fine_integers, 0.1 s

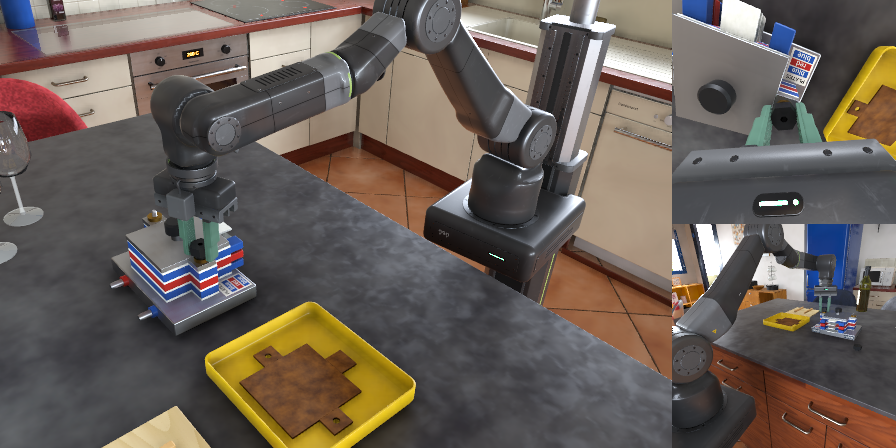R 727 -188 115, 0 -1 -100, -29 96 -1, 29. Base. Camera 1164 431 628, -66 -54 -53, -65 76 4
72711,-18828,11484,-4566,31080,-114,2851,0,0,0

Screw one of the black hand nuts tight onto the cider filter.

72627,-18839,11496,-4160,31147,-102,4251,-7,-12,0
